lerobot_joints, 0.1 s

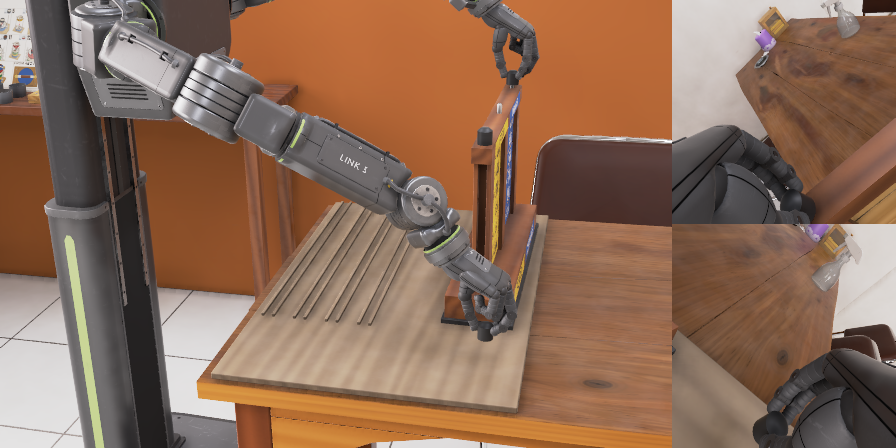R joints 85 38 -122 63 73 -26 45, 666 -301 846, 0 -1 -100, 100 1 0, 15, tips 13 25 104, 20 52 106, 5 52 105, -8 34 51, -18 33 46. L joints 104 41 -100 89 71 -65 54, 636 186 1087, 1 0 -100, -100 -1 -1, 14, tips 12 -24 105, 21 -49 106, 6 -52 106, -9 -36 47, -18 -35 43. Torso joints 752. Base. Camera 828 -1475 1479, -28 88 -38, 96 29 -3
{"right_j1.pos": 85.1, "right_j2.pos": 38.1, "right_j3.pos": -121.5, "right_j4.pos": 62.9, "right_j5.pos": 72.7, "right_j6.pos": -25.9, "right_j7.pos": 45.3, "right_grip.pos": 18, "right_thumb_x.pos": 12.7, "right_thumb_y.pos": 24.7, "right_thumb_z.pos": 104.3, "right_index_x.pos": 20.3, "right_index_y.pos": 51.9, "right_index_z.pos": 105.5, "right_middle_x.pos": 5.4, "right_middle_y.pos": 52.2, "right_middle_z.pos": 105.3, "right_ring_x.pos": -8.4, "right_ring_y.pos": 33.8, "right_ring_z.pos": 51.1, "right_little_x.pos": -17.7, "right_little_y.pos": 33.0, "right_little_z.pos": 46.3, "left_j1.pos": 103.7, "left_j2.pos": 41.3, "left_j3.pos": -100.4, "left_j4.pos": 89.2, "left_j5.pos": 70.6, "left_j6.pos": -64.6, "left_j7.pos": 54.3, "left_grip.pos": 18, "left_thumb_x.pos": 12.5, "left_thumb_y.pos": -23.7, "left_thumb_z.pos": 105.2, "left_index_x.pos": 21.0, "left_index_y.pos": -49.0, "left_index_z.pos": 105.8, "left_middle_x.pos": 5.5, "left_middle_y.pos": -52.2, "left_middle_z.pos": 105.9, "left_ring_x.pos": -8.7, "left_ring_y.pos": -36.0, "left_ring_z.pos": 46.7, "left_little_x.pos": -18.3, "left_little_y.pos": -34.8, "left_little_z.pos": 42.6, "t1.pos": 751.6, "forward.pos": 0.0, "left.pos": 0.0, "turn_left.pos": 0.0}

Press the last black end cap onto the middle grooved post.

{"right_j1.pos": 85.9, "right_j2.pos": 38.1, "right_j3.pos": -121.8, "right_j4.pos": 63.0, "right_j5.pos": 74.0, "right_j6.pos": -26.4, "right_j7.pos": 44.2, "right_grip.pos": 0, "right_thumb_x.pos": 14.5, "right_thumb_y.pos": 41.2, "right_thumb_z.pos": 98.7, "right_index_x.pos": 19.0, "right_index_y.pos": 43.1, "right_index_z.pos": 102.7, "right_middle_x.pos": 5.0, "right_middle_y.pos": 44.0, "right_middle_z.pos": 101.7, "right_ring_x.pos": -8.4, "right_ring_y.pos": 33.8, "right_ring_z.pos": 49.6, "right_little_x.pos": -17.5, "right_little_y.pos": 32.9, "right_little_z.pos": 44.8, "left_j1.pos": 103.6, "left_j2.pos": 41.3, "left_j3.pos": -100.4, "left_j4.pos": 89.2, "left_j5.pos": 70.6, "left_j6.pos": -64.5, "left_j7.pos": 54.3, "left_grip.pos": 0, "left_thumb_x.pos": 17.5, "left_thumb_y.pos": -41.7, "left_thumb_z.pos": 99.2, "left_index_x.pos": 17.8, "left_index_y.pos": -36.4, "left_index_z.pos": 100.8, "left_middle_x.pos": 4.5, "left_middle_y.pos": -46.2, "left_middle_z.pos": 102.9, "left_ring_x.pos": -9.0, "left_ring_y.pos": -35.4, "left_ring_z.pos": 47.1, "left_little_x.pos": -17.8, "left_little_y.pos": -34.4, "left_little_z.pos": 43.0, "t1.pos": 751.8, "forward.pos": 0.0, "left.pos": 0.0, "turn_left.pos": 0.0}
